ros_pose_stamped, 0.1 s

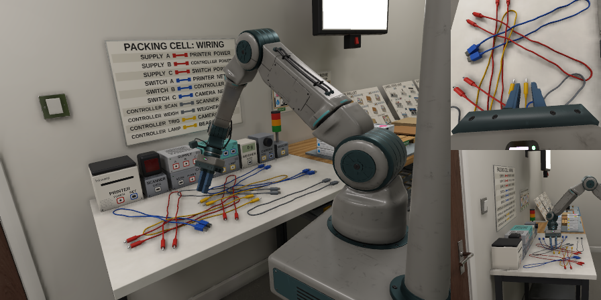R 597 51 51, 1 47 -88, 100 -3 0, 22. Base. Camera -139 569 415, 73 -64 -25, -68 -73 -10
pose: {position: {x: 0.5970, y: 0.0506, z: 0.0506}, orientation: {x: -0.696, y: -0.675, z: -0.175, w: 0.171}}
gripper: {position: 0.0220}
base: {forward: 0.0000, left: 0.0000, turn_left: 0.000}

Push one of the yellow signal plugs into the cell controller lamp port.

pose: {position: {x: 0.5963, y: 0.0505, z: 0.0491}, orientation: {x: -0.701, y: -0.670, z: -0.177, w: 0.169}}
